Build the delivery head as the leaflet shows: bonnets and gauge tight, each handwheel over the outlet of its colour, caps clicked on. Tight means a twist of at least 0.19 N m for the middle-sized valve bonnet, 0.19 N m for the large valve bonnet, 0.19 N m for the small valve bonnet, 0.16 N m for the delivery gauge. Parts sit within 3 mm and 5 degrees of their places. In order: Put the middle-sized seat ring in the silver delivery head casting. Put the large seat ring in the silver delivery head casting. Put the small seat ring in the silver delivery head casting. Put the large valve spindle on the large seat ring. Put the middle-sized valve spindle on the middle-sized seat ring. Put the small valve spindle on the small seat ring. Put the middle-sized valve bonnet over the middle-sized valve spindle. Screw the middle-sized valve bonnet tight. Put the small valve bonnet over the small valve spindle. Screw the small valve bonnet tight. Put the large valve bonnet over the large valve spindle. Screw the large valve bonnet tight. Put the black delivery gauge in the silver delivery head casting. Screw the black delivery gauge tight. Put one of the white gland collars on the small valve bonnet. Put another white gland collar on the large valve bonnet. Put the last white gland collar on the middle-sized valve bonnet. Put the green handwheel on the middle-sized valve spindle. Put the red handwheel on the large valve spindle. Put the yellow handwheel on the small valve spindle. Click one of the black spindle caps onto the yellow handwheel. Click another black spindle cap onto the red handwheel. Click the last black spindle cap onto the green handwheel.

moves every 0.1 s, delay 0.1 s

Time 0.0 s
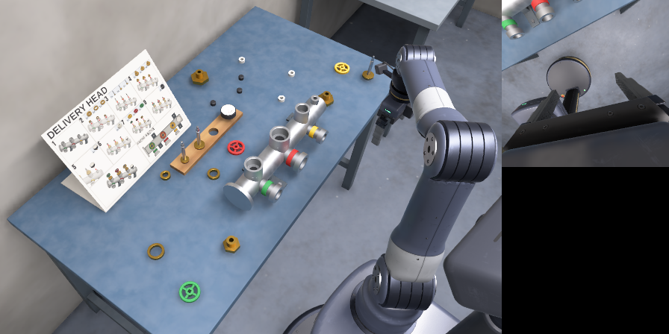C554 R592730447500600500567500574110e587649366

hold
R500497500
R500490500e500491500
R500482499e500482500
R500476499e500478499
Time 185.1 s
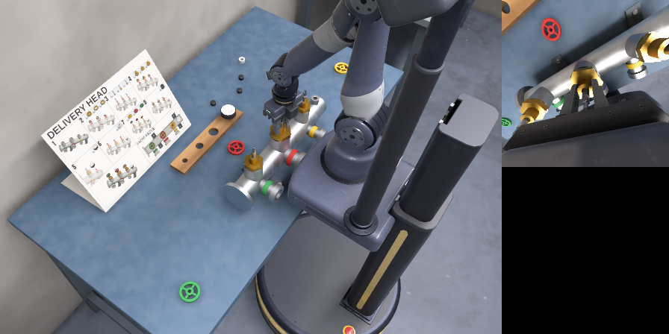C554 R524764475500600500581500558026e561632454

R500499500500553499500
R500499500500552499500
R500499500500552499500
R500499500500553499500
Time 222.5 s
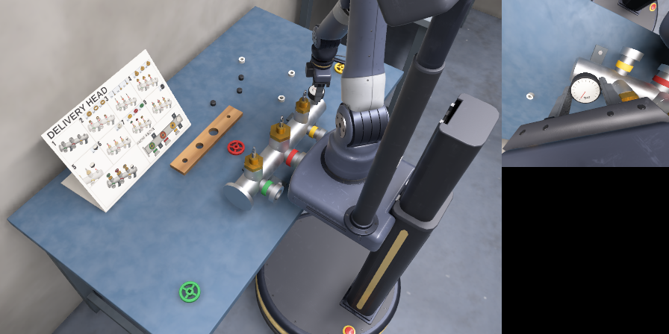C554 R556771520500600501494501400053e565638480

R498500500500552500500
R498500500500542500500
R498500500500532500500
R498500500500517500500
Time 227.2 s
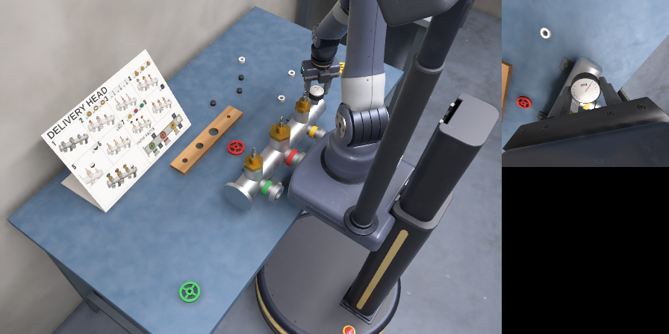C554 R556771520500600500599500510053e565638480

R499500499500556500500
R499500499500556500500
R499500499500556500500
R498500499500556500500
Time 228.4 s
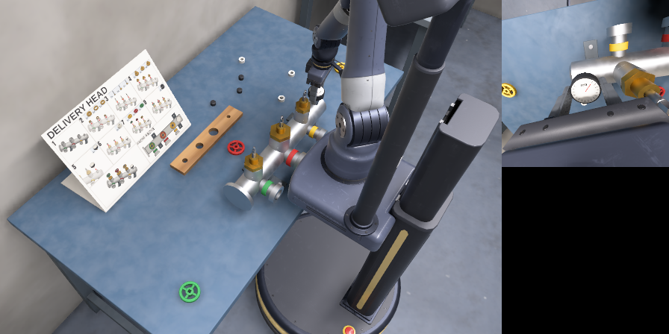C554 R556771519499600500452500412053e566638480

hold
R500500500500500500500
hold
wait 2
R499500500500500500514
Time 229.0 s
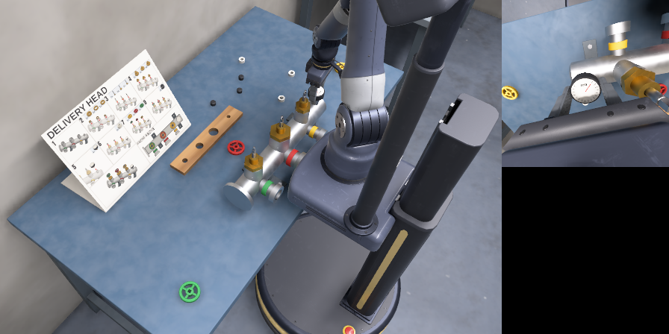C554 R556771519499600500451500413053e566638480

R499500500500500500513
hold
hold
hold
R500492500500501500500
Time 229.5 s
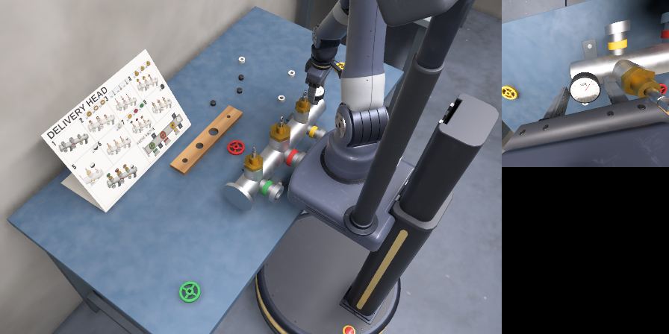C554 R556771520499600500451500413066e565638480

R500480500500502500478
R498471507500498500500
R495468519500494500500
R492478532499491499500
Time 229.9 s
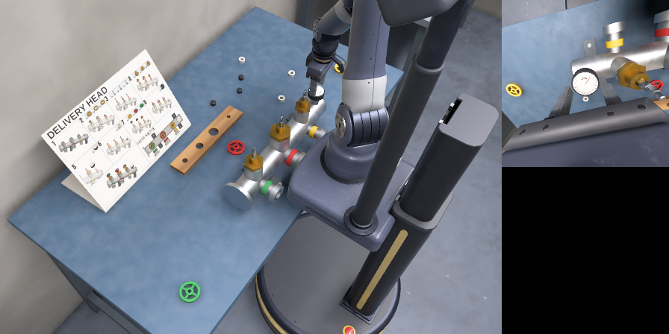C554 R555764521499600501451500413048e567636474

R490494542499488499500
R489507547500486500500
R489514547500486501500
R489519547500485500500
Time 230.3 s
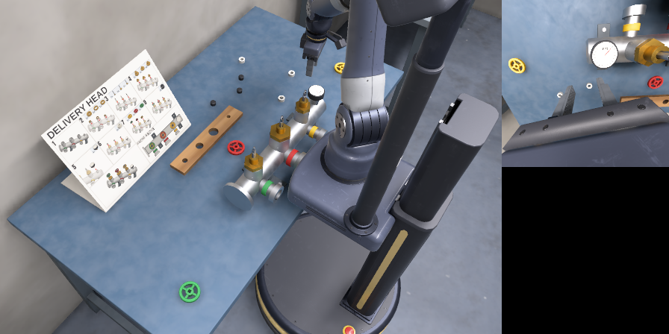C554 R551759537500600500466500406044e565639482

R490521545501485500500
R490523544501485500500
R490524543501485500500
R490527541501485501500
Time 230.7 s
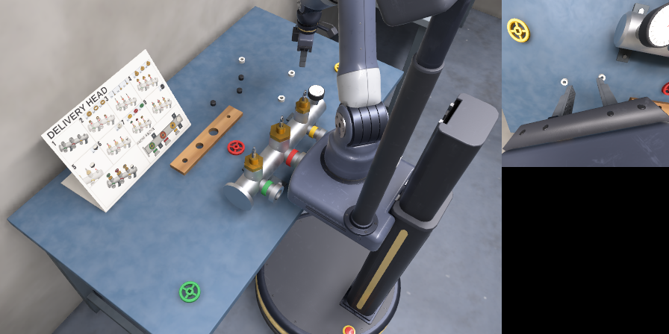C554 R546768557500600500488500401044e561649500

R491530538500486501500
R493532532500488500500
R494533526501490500500
R496530516501493500500
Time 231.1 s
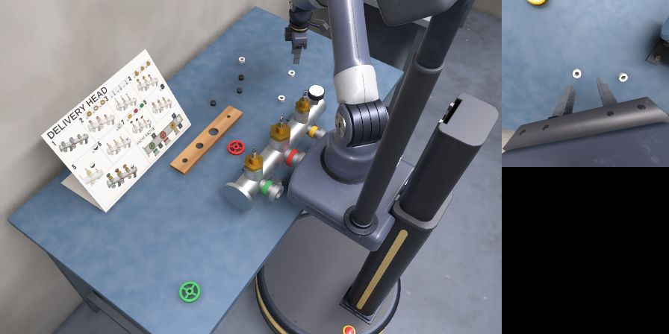C554 R542781574500600499509499400044e557664515

R498527509501496500500
R499521504501498500500
R500515501
R500509499
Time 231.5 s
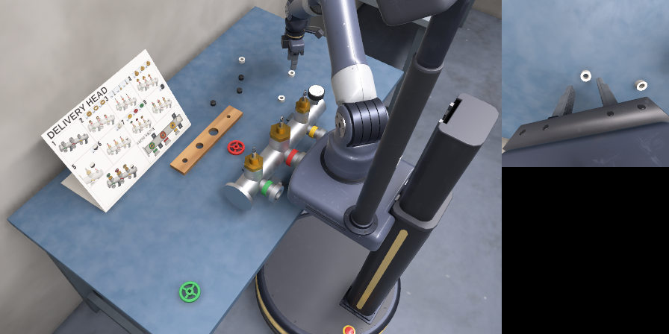C554 R541793579500600499516499401044e555674522

R500503499
hold
hold
hold
hold
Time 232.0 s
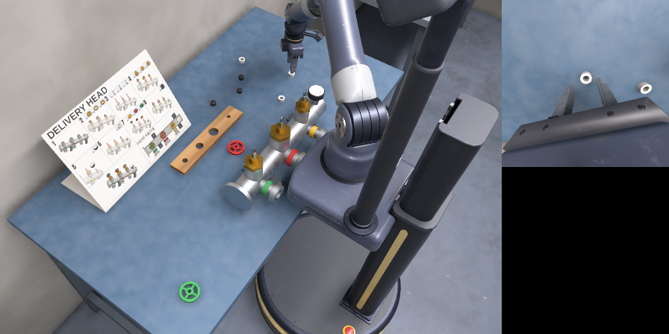C554 R541795579500600500516500401044e555676522

hold
R501499498
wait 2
R500501499
R501507498
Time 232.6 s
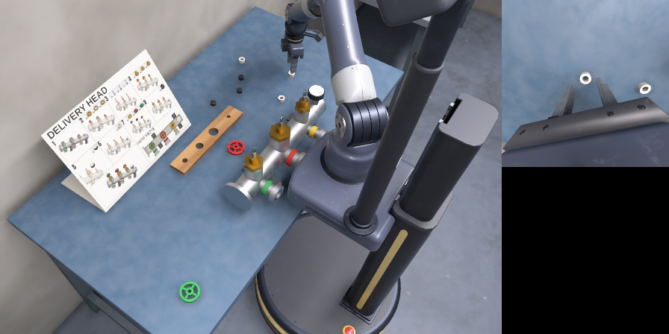C554 R541796579500600500516500401044e555675522

R503514497
R503516498
R501515499
R500512499
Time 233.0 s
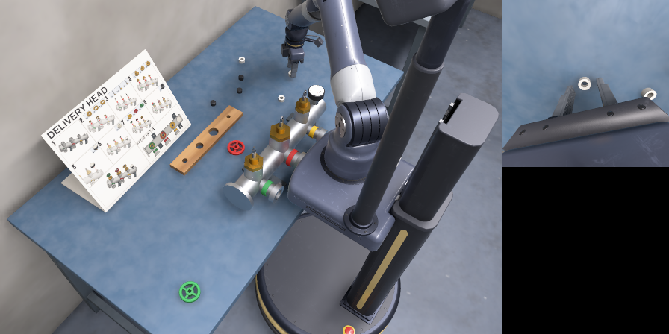C554 R542801578500600500516500401044e555678524

R500508499
hold
R500501499
R500500499500500501460
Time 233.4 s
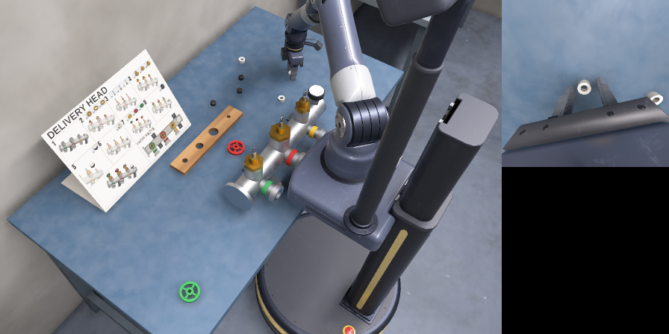C554 R542805578500600500516500401044e555681525

R501499499500500501460
R501499500500500500460
R500499500500500500467
hold
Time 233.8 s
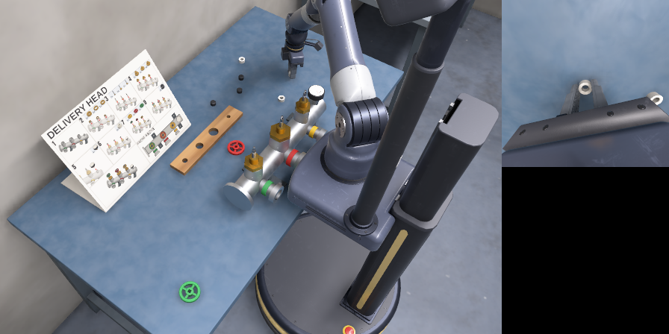C554 R542805578500600500516500401023e555681526

hold
R501497498
R501487496500499500500
R501475493501497500500
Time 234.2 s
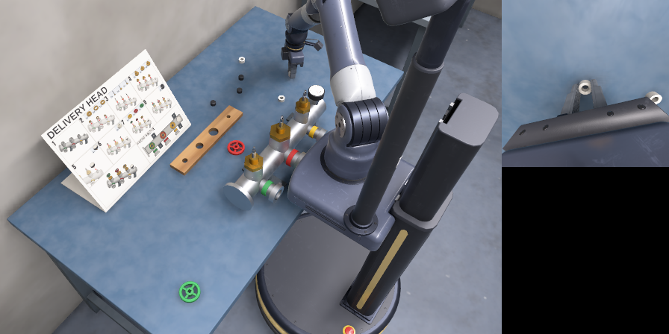C554 R542804578500600500516500401023e555681525

R500465482500495500500
R500461471500494500500
R501462464500492500500
R501464461499491500500
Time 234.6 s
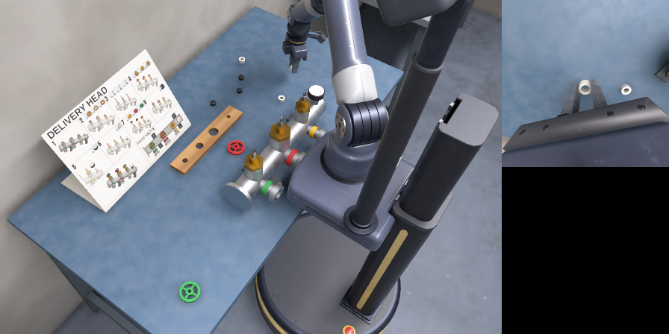C554 R542789569499600501524501403023e556668517

R501466459499491500500
R501466458499490500500
R501466458500489500500
R501468458500489500500
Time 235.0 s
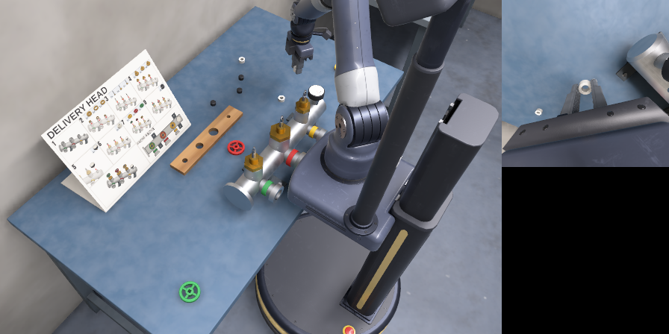C554 R542774551499600500538501408023e558652502

R501468458499489500500
R501468458499489499500
R501468458499489499500
R501468458499490500500
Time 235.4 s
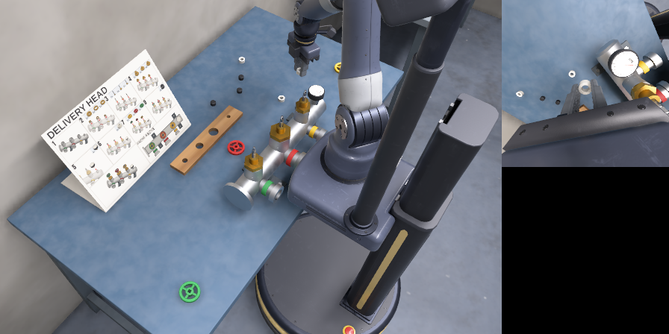C554 R543758530500600501555500416023e562637477

R501469458499491500500
R501470458500491500500
R501474460500492500500
R501480463499493500500
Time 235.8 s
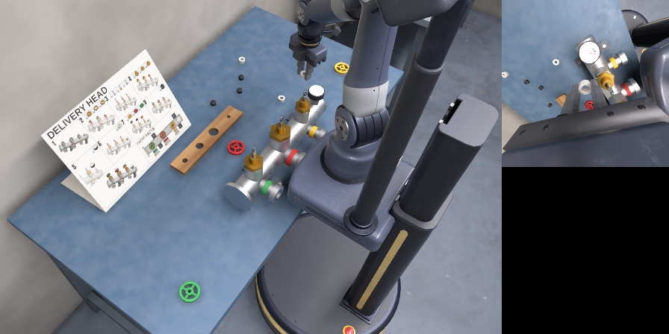C554 R543747514500600501564501424023e568632459

R501490469499495500500
R501499476
R500507487499499500500
R500510496
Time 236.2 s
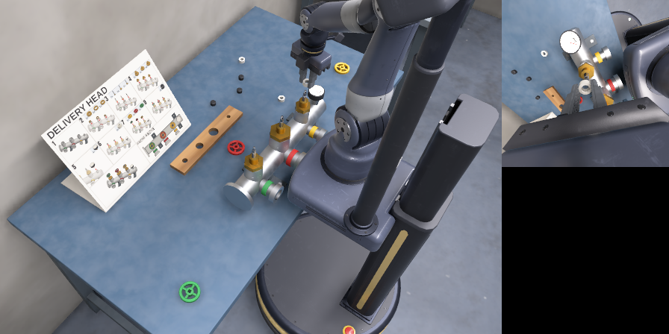C554 R544744502500600501569500428023e574631445

R499507501
hold
R500500500
hold
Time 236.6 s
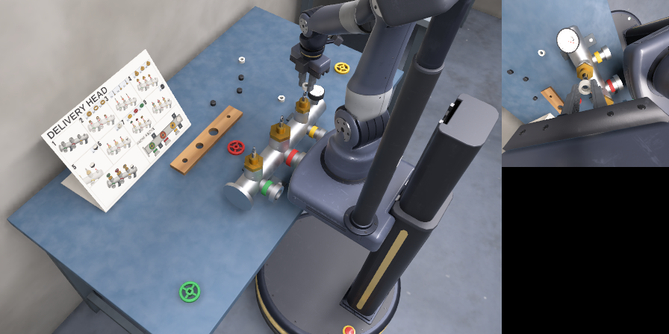C554 R544746502500600500569500428023e573631447

hold
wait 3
R500501501
R500501502
hold
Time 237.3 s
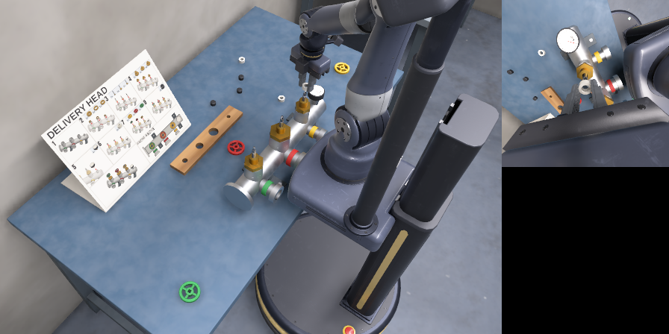C554 R544746502500600500569500428023e573631447

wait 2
R500501500
R500503500
R500505500
R500505500
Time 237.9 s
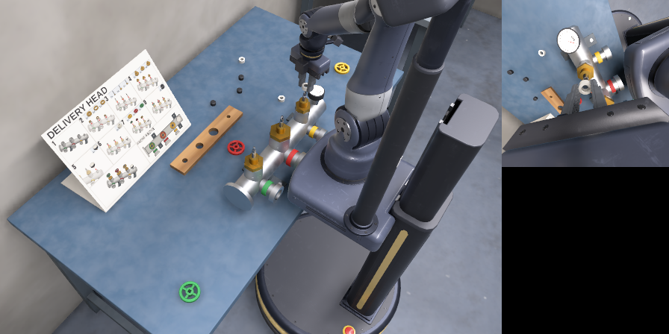C554 R543747502500600500569500428023e573631447

R500505500
R500505500
R500505500
R500505500
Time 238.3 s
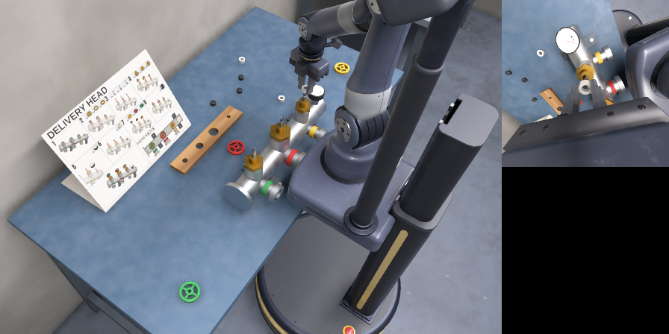C554 R543749502500600500569500428023e572631449

R501505501
R501505500
R500505500
R500506500
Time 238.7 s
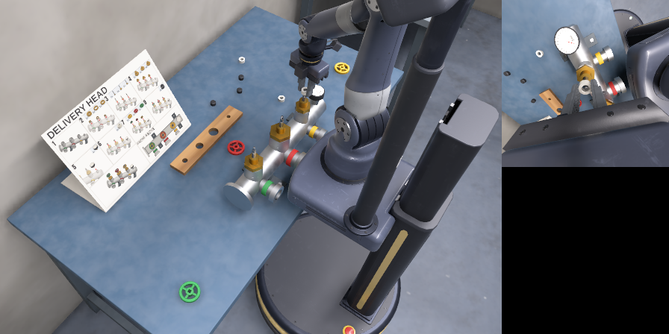C554 R544752502500600500569500428023e571631451

R500506500
R500505500
R500505500
R500505500
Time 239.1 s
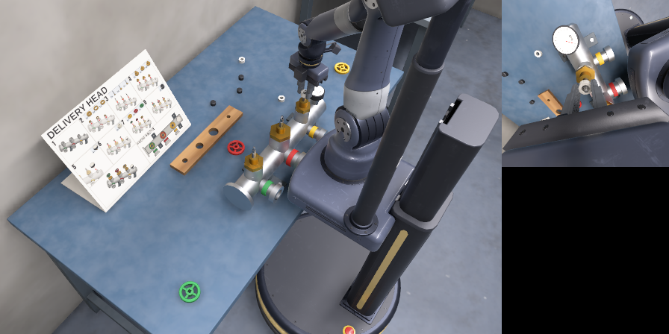C554 R543754502500600500569500428023e569632454

R501505500
R501505500
R500505501
R500505500
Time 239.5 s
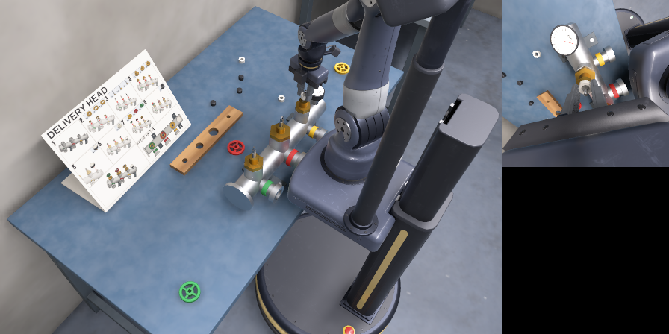C554 R544757502500600500569500428023e568632456

R500505500
R500505500
R500505500
R500505500
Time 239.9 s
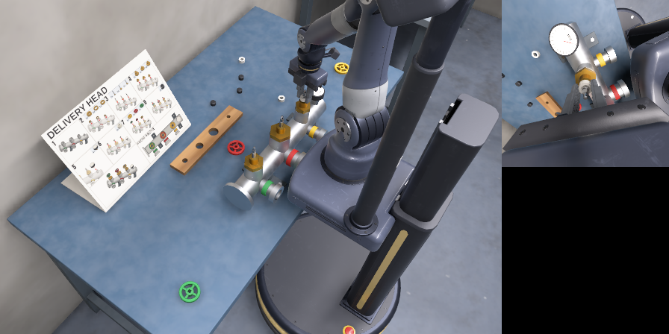C554 R543759502500600500569500428023e567632458

R500500500
hold
hold
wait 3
R501500500500500500515
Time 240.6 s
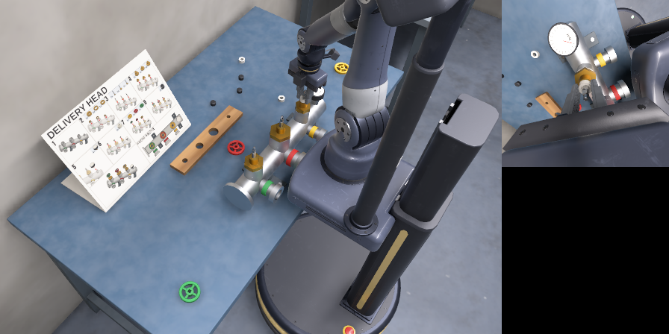C554 R543759502500600500569500428023e567632459

R501500500500500500513
hold
hold
hold
R500491501
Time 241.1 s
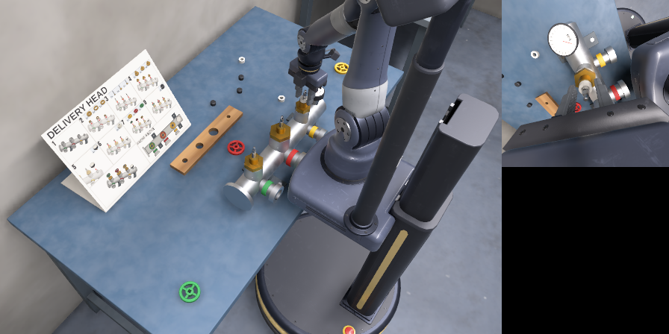C554 R544760502500600500569500428036e567632459

R500479501
R500467502500499500500
R498458506500497500508
R495468518500494500500
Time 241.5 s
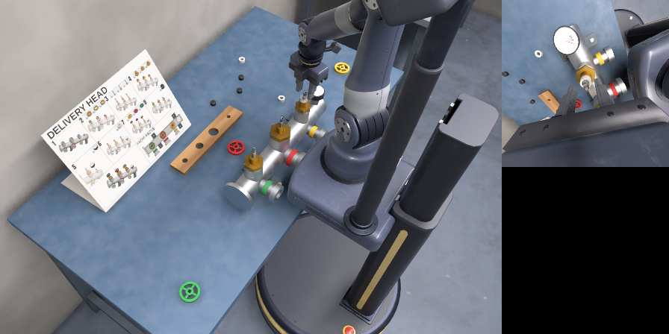C554 R543751502500600500570500428036e571631451

R490490535500491500500
R487511545499489500500
R488523544500487500500
R489530541501486500500
